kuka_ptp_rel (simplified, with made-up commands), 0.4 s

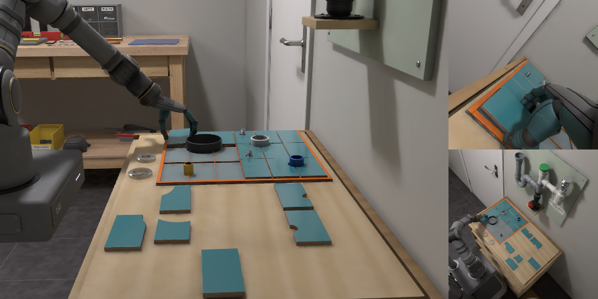R joints -94 41 -39 105 -37 24 101, 380 377 37, 12 6 -99, 99 -2 12, 55, tips 13 7 104, 18 74 105, 3 74 105. Torso joints 482. Base. Camera 432 -878 406, 5 95 -31, 100 -6 0

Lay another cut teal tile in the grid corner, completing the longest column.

PTP_REL {A1 -0.07, A2 -0.25, A3 0.18, A4 0.35, A5 0.06, A6 -0.11, A7 -0.15}
GRIP(61.4)
SET_thumb({thumb_x -0.1, thumb_y -2.3, thumb_z 0.0})
